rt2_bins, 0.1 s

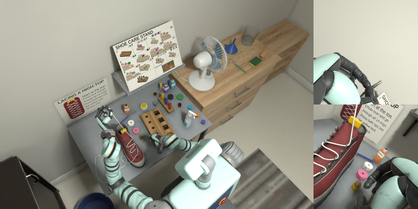R 451 -22 144, 11 26 -96, 99 -6 10, 7, tips 15 26 90, 15 53 92, 5 37 62. L 577 147 572, 46 -82 33, -89 -44 12, 0, tips 16 -32 91, 16 -44 92, 5 -38 54. Base. Camera -18 365 1505, 42 -36 -83, -62 -78 3

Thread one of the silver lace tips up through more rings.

0 128 128 128 128 128 128 233 128 128 128 128 128 128 128 128 128 127 133 125 142 125 125 255 128 128 128 128 128 128 128 128 128 128 128 128
